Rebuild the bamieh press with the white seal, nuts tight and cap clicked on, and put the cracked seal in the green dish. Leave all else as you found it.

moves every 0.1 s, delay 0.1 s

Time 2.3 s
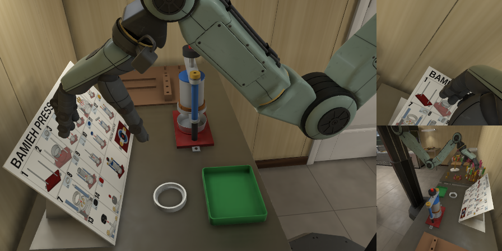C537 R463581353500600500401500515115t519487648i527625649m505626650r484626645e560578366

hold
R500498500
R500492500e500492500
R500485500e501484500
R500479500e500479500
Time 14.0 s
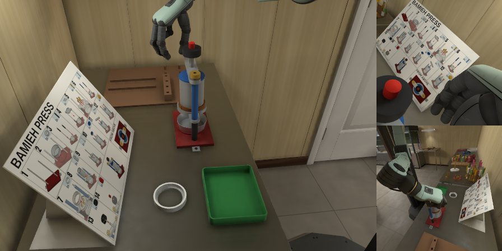C537 R489596469506599490411500453036t516529648i531585649m508583649r487550572e570538431

R518501493500506501500t506495501r500500505
R519502502500506500500t505493502
R517502510500506500500t502491502
R512502517501506500500t498490502
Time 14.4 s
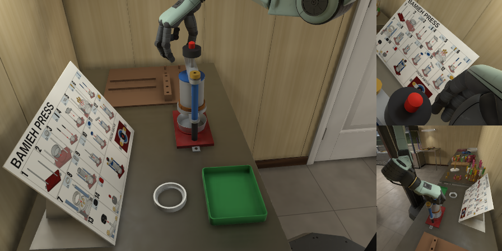C537 R494595465504599490408500460035t524532647i531586650m508585650r487548579e577546425

R505501521501505500500t496491501
R494500520500505500500t493495501
R486499516501505500500t492499500
R482499508t492504500
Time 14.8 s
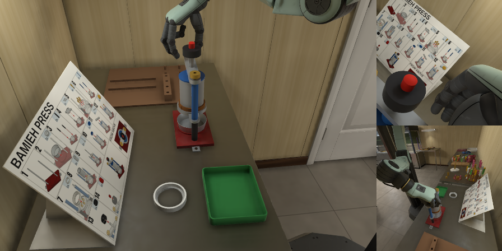C537 R497596472503599490405500468048t525519650i531586650m508586650r487549579e578546427

R481499498t495507499
R485500489t498509499
R491499484t502510499
R500499481t506510499
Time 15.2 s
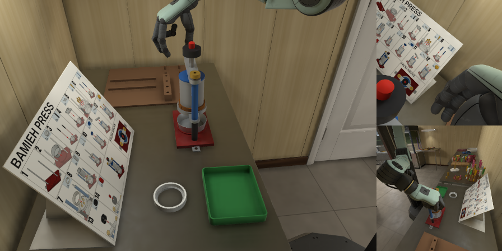C537 R489596472503600491404500470046t511521649i531586650m508586650r487549579e574543427

R508500481501501500500t509507500
R516502487t511501501
R521501495t509496501
R519501506t506492502
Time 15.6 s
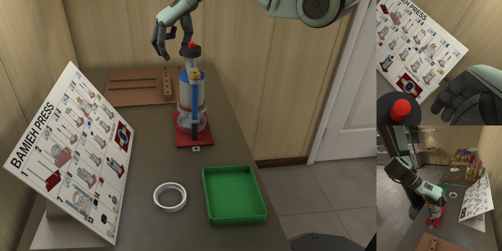C537 R491595466503600493404500470031t518535647i531586650m508586650r487549579e577548423

R514502514500500500500t502490502
R506502519t498489502
R498501521t494490501
R489499517501500501500t491494500
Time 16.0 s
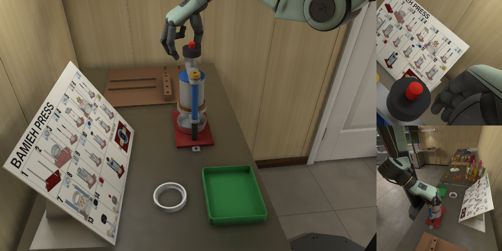C537 R497596470503600492404500471043t529524649i531586650m508586650r487549579e579547425

R483499510t489501499
R481500501t491506499
R482500492501500500500t494510499
R489499484t499511499
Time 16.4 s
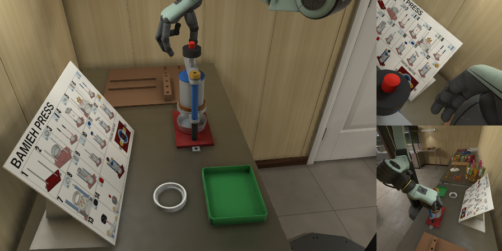C537 R492596474502600493404500471050t517517649i531586650m508586650r487549579e576544428

R497499481t503511499
R507500481501501500500t507508500
R514501485t510503501
R519501494t510497502
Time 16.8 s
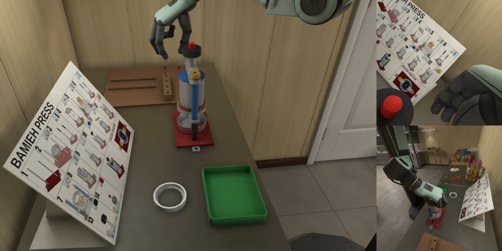C537 R489595468502600495404500470034t512533647i531586650m508586650r487549579e576547423

R520501503500500500500t507493502
R516502512t504490502
R510502518t499488502
R501501521t495488501
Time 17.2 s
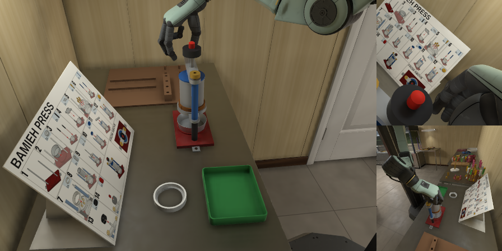C537 R497595468502600495404500470034t528533648i531586650m508586650r487549579e581550422

R491500519501501501500t491491500
R484499512t489498499
R481500504t491504499
R482499494501499500500t494508499
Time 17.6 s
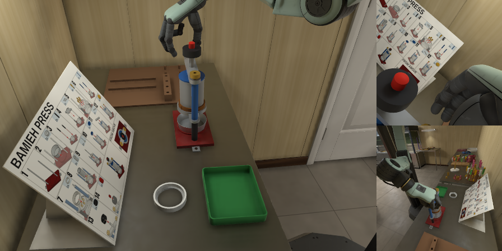C537 R494595474501600495404500471050t519516649i531586650m508586650r487549579e577545427

R486499486t498509500
R495499482501500501500t502510500
R504500480t506509500
R512501483t510506500
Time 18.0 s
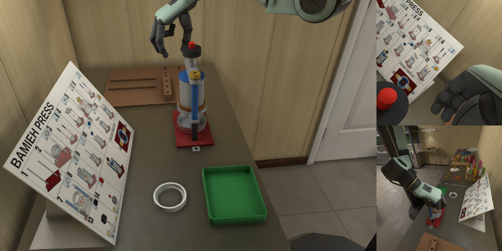C537 R489595470501600497404500470042t509525648i531586650m508586650r487549579e576546425

R519502490500501499500t512499501
R521502500t510494502
R518501510500501500500t506490502
R511501517501498500500t502489502
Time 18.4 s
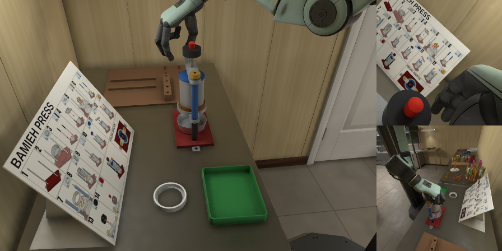C537 R495595466501600497404500470032t524535647i531586650m508586650r487549579e581551420

R503501519501496500500t498489502
R494500518500495500500t493492501
R486500513500495500500t491497500
R482499504501495501500t491502499
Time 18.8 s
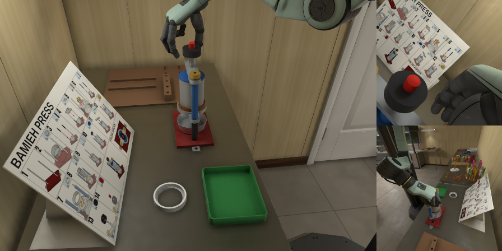C537 R496595473501600498406500465048t524519650i531586650m508586650r487549579e578546427

R482499494501495501500t495506499
R487500486501495500500t498507499
R494500481501495500500t501507500
R503500480501495501500t503505500
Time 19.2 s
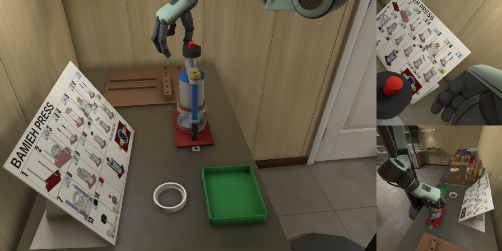C537 R489595470501600499409500458043t514524648i531586650m508586650r487549579e574544426

R511500483500495500500t507503501
R518500490500495500500t507498501
R521501498500495500500t506495501
R519501507500495500500t503493501
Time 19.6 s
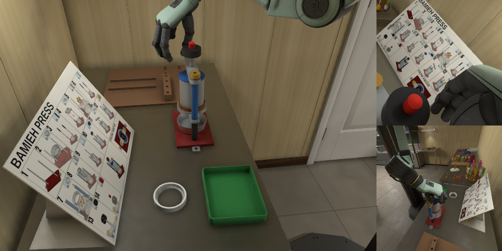C537 R494595463500600500413500450033t521533648i531586650m508586650r487549579e578548422

R514501514500496500500t499491501
R510501517
R508501517500499500500t495495500
R505499513t496499500
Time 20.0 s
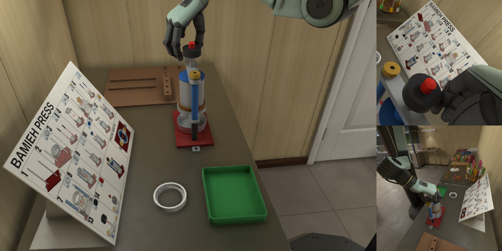C537 R499595468500600500416500446042t523525649i531586650m508586650r487549579e579547425

R503499509t498502500
hold
R501500501
hold
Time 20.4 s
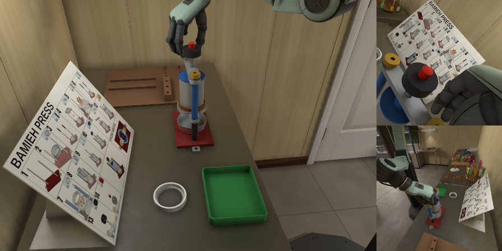C537 R501595472500600500416500446041t520526649i531586650m508586650r487549579e579546428

hold
Rt500503500i500497500m500498500
R500499500t500506500i500493500m500494500
Rt500510500m500491500
R500500500t499506500i500493500m500495500
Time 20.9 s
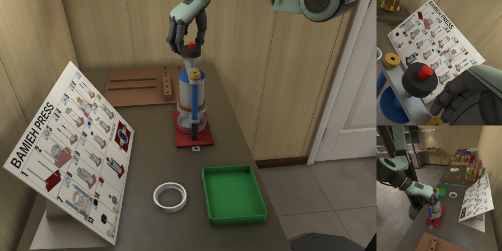C537 R501595472500600500416500446033t520530649i531581650m508582650r487549579e579546428

Rt499505500i500494500m500494500
Rt500501499i500498499m500499499
Rt501507498i499496499m500496499r500500499
R500500500t501513496i499494497m500495497r500500496
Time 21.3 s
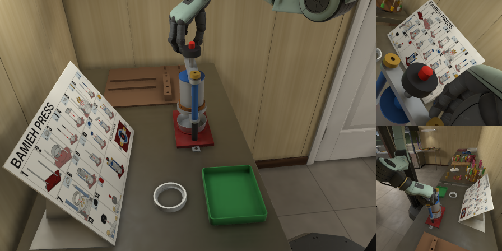C537 R501595472500600500416500446024t519534649i531577650m508577650r487549579e579546428

R499495500
R500490500t501513497i499493498m500495498r500500496
R506488500t501512497r500500497
R515488501r500500497
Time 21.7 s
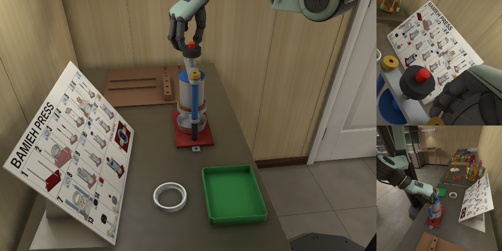C537 R501592472500600500416500446021t519537648i531577650m508576649r487549575e579545428

R527493503500499500500r500501497
R537500505500497500500t501513496i498492498m500494498r500501497
R542512502499496500500t502515496i498491498m500493498r500501497
R542525498499495499500t502517495i498490497m500492497r500501497
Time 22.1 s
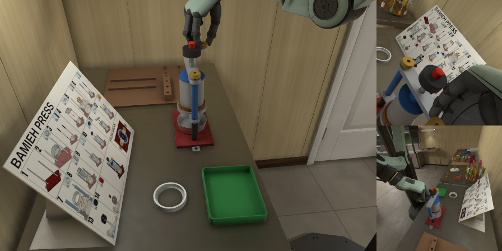C537 R517592474499600500418499443020t520537648i531577650m508575649r487550571e587551426

R539535495500495499500r500501497
R534540494500495499500r500501498
R529544492500494499500r500501498
R524546491500493500500t501515496i499491498m500494498
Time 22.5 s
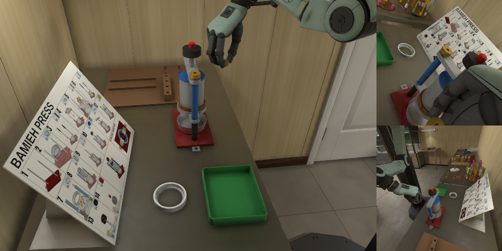C537 R532609471500600500423500436020t520537648i531576650m508575649r486551568e596556421

R515548490500494500500t501517495i498490497m500493497
R506550488500494499500
R494549486501494499500
R487547486501495500500
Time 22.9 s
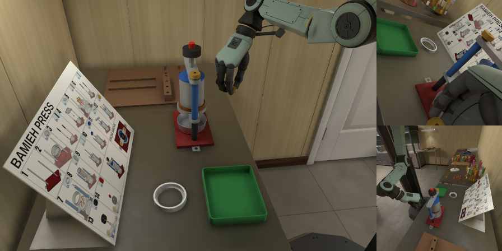C537 R536629467500600499429500430020t520537648i531576650m508575649r486551567e597558419

R487542488
R490537491500498500500
R493530495500498501500
R497523498
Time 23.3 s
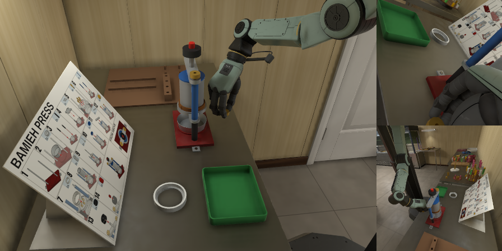C537 R531649462501600499433500426020t519537648i531576650m508575649r486551567e590552425

R499516500
R500511500501500500500
R500506500
hold
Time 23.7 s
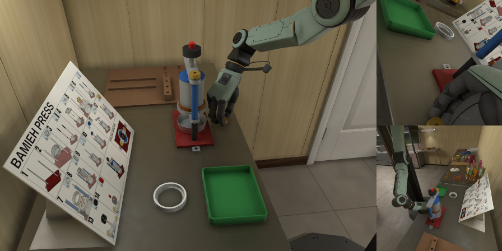C537 R531654461500600500433500426019t519537648i531576650m508575649r486551567e587549428

Rt501513497i499492498m500495499
R500501500t501511497i499493498m500496499
hold
Ri499494498
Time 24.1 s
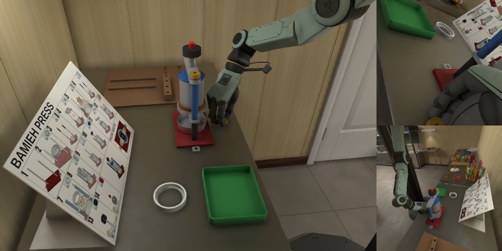C537 R531655462500600500433500426020t519536648i531576650m508575649r486551567e587549429

Rt500505499i499497499m500498499
R500500500t500499500i500500501m500501500
Ri500501500
Rm500501500
R500501500t500499500i500501499m500501500
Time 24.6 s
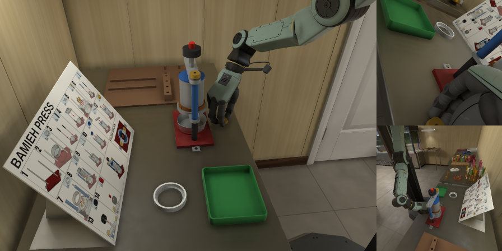C537 R531655462500600500433500426023t519534649i531577650m508576649r486551567e587549429

Rt500499500i500502500m500502500
R500497500t500494500i500506500m500507500r500499502
R500491500t500491500i499509500m500510500r500498506
R501485499t500493500r500498509
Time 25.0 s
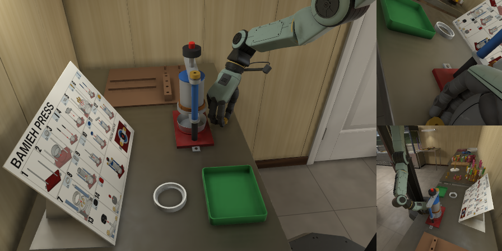C537 R530654462500600500433500426030t519531649i531581650m508580649r486551568e588550427

R502479498500501500500r500498509
R502476498500502500500i500501500r500499506
R505476495500504500500r500500504
R507477493500505500500r500500502
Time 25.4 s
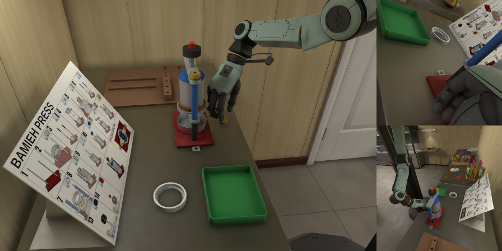C537 R531644461500600501431501428042t519526649i531587650m508587649r487548578e594557418

R508477492500506500500
R509475492500507501500
R511472490500509501500
R512470488501510500500
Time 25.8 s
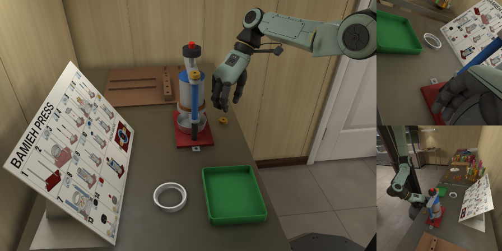C537 R535635458499600501425501434042t519526649i531587650m508587649r487548579e600562410

R509467487501511500500
R503463485501514500500
R498461483501516500500
R491460482501516501500
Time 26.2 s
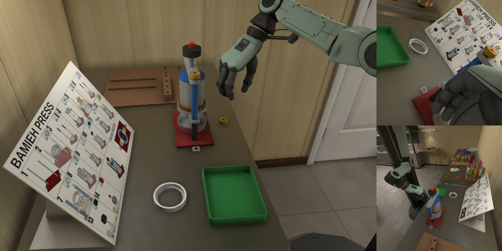C537 R538617452499600504413502451042t519526649i531587650m508587649r487548579e609567395

R484461482501516501500
R479463482501517501500
R474464482501517501500
R470465482501516501500
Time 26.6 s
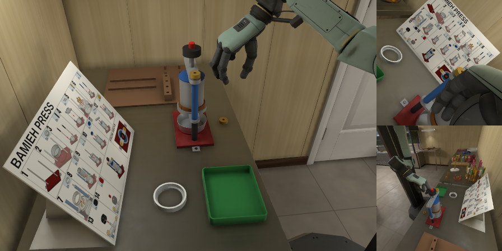C537 R532602445499600506404501472042t519526649i531587650m508587649r487548579e611568390

R466469484501515501500
R462479487501513501500
R461489491500510501500
R464498494500507501500
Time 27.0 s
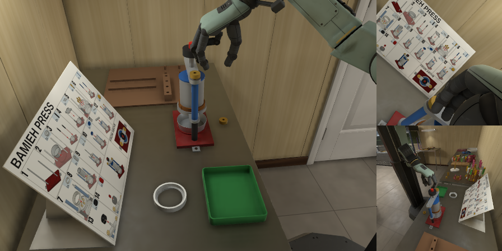C537 R517589438501600508400501495042t519526649i531587650m508587649r487548579e606568390

R472505497501504501500
R486513499
R496517500
R501517500
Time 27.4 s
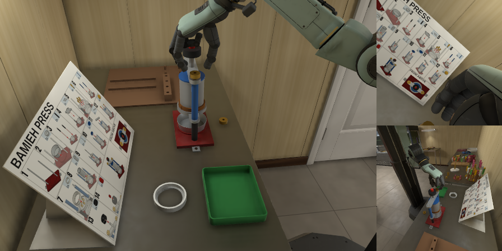C537 R505591436501600509400501502042t519526649i531587650m508587649r487548579e601567391

R501512500
R501506500
hold
hold
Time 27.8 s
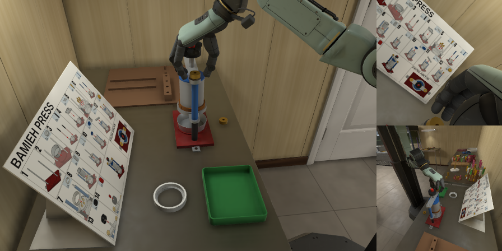C537 R505596436500600509400500502042t519526649i531587650m508587649r487548579e603567390

R500499500500501500500t500501500i500499500
Rt500504500i500496500m500496500
R499500500t500508500i500492500m500493500
Rt500510500i500490500m500490500
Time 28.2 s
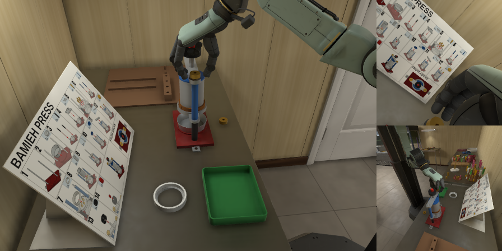C537 R505596436500600509400500503040t519527649i531586650m508586649r487548579e602567390

Rt500510500i500489500m500489500
Rt501507498i500497499m500497499
Rt502517494i499494497m500495497r500500497
R500501500499499500500t503529489i498489495m499489494r500500496
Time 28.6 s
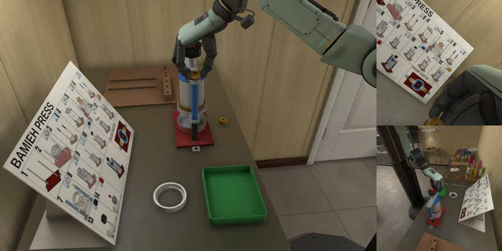C537 R505596436500600509400500503023t519535649i531576650m508577650r487548579e602567390

R500500500499496500500t503531488i498486495m499487494
R499499500500492500500t503531488i498485495m499486494r500500497
R499499500500487500500m500485494r500500497
R499499500500483500500r500500497
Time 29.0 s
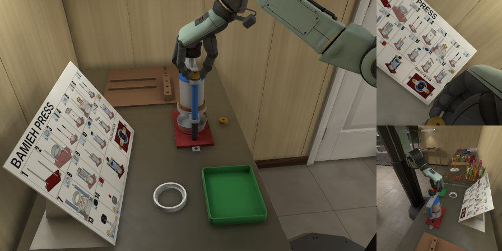C537 R505596436500600508400500494019t520538647i531575649m507576648r487548575e601567392

R499499500500481500500r500501497
R500499500500481501500r500501497
R500499500500481500500
R500499500500482500500r500501497
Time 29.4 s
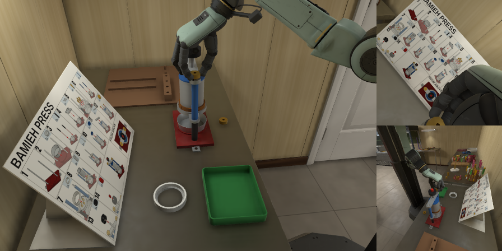C537 R505596436497600508405500469019t520537648i531575649m508576649r487549571e598565395

R499499500499482500500
R500499500499481500500
R500499500500481500500r500502499
R499499500500482500500
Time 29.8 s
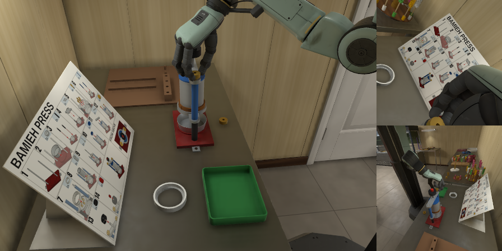C537 R505596436495600507418500443019t520537648i531575649m508576649r487550568e593563401

R500499500500482500500
R500499500500482500500
R500499500500485499500
R500499500500490499500
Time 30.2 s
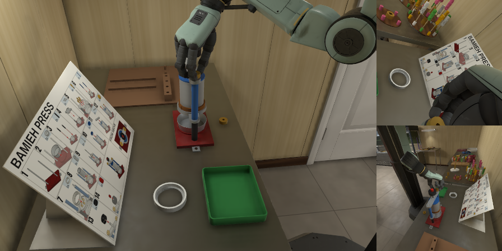C537 R505596437493600506437500422019t520537648i531575649m508576649r487552568e588560406

R500499499500495500500
R500499499
hold
hold
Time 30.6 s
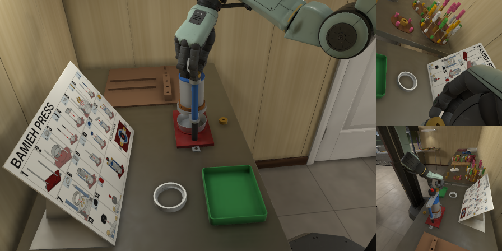C537 R505596437493600505445500417019t520537648i531575649m508576649r487552568e585558408

Rt501516495i499493498m500493497
R498499498t500501500i500500501m500499500
R494499497t500499500i500501500m500501500
R489499496
R482500494499501500500t499502499i500502499m500502500
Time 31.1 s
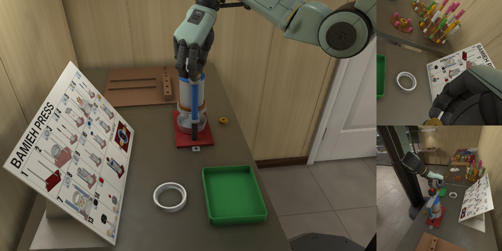C537 R503596436493600505445500417027t521530649i531576649m508577649r487552568e584558408

R478501490499503500500i500502500m500502500
R481501483500504500500t500504498i500505500m500505500r500500501
R490500479500504499500t503500499i500508501m500508501r500498505
R501499480500504500500r500497508
